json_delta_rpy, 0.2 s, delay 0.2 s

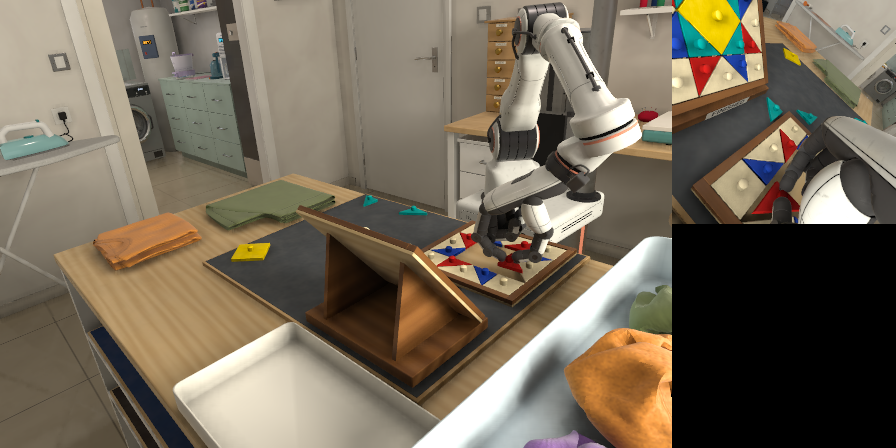R 529 308 45, 0 1 -100, 31 -95 -1, 1, tips 24 49 154, 26 80 157, 9 62 94, -14 59 84, -31 57 76. Base. Camera 1251 775 510, -53 -75 -40, -79 61 -10

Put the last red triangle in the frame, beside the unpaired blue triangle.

{"arm": {"position": {"x": 0.6, "y": 1.7, "z": -8.2}, "grip": 0.00}}
